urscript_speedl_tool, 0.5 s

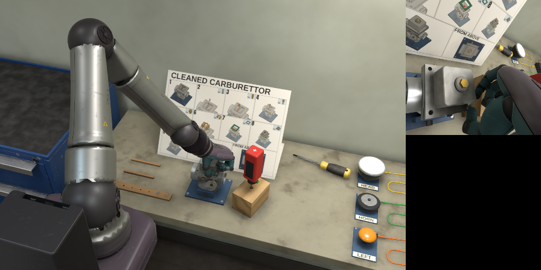R 43 988 965, 6 99 -14, 80 4 59, 6, tips 17 32 106, 18 62 107, 6 44 73, -9 40 65, -21 39 58. Base. Camera 1097, 0 65 76, 100 0 0

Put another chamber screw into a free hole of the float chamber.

speedl(in_tool([0.025, -0.053, -0.089, -0.04, -0.04, -0.12]), a=5)
rq_move(239)
set_thumb([0.000, 0.000, 0.000])
set_index([0.000, 0.000, 0.000])
set_middle([0.000, 0.000, 0.000])
set_ring([0.000, 0.000, 0.002])
set_little([0.000, 0.000, 0.000])
set_base([0.000, 0.000, 0.000])
